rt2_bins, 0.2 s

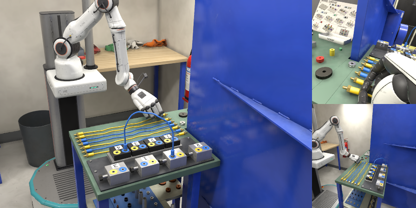R 447 398 10, 15 45 -88, 98 5 19, 0, tips 26 55 155, 26 74 157, 9 62 102, -14 57 91, -30 56 82. Base. Camera 1834 -302 787, -82 40 -41, 43 90 2

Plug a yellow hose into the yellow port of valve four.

0 127 126 159 131 117 154 255 127 127 129 127 129 128 128 129 126 128 128 126 128 128 126 128 128 128
